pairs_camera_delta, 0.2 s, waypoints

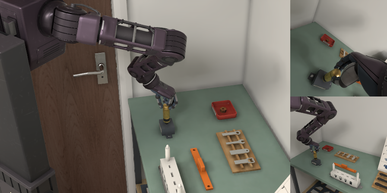R 80 35 1814, 3 82 57, 100 1 -7, 18, tips 13 22 104, 20 53 106, 5 53 105, -8 36 47, -18 35 43. Base. Camera 2041, -4 -82 -57

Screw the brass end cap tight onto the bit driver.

position x=+1 y=+0 z=+0 rotation rx=+0.4 ry=+18.4 rz=+12.6 grip=-15 thumb thumb_x=+2 thumb_y=+13 thumb_z=-3 index index_x=-1 index_y=-10 index_z=-3 middle middle_x=+0 middle_y=-5 middle_z=-2 ring ring_x=+0 ring_y=+0 ring_z=+0 little little_x=+0 little_y=+0 little_z=+0 | base forward=+0 left=+0 turn_left=+0.0
